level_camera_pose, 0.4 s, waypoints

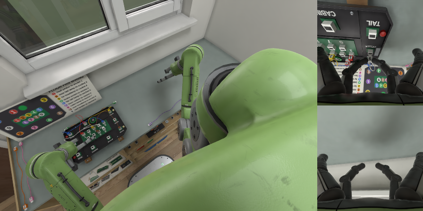R 84 579 548, -23 87 45, -89 0 -45, 126, tips 18 -98 131, 18 103 128, -18 21 146, -18 -21 147. L -438 674 137, -30 86 41, -79 2 -62, 126, tips 18 98 131, 18 -104 128, -18 -12 146, -18 12 145. Base. Camera 730, 0 87 49, 100 0 0
R521645387477587545411500455126t500500500i500500500m500500500r500500500 L391669284470586541421502438126t500500500i500500500m500500500r500500500 B500500500

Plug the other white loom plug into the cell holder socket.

Rr500499500 L390670284471587540420501440126m499509497r500492497 B500499500
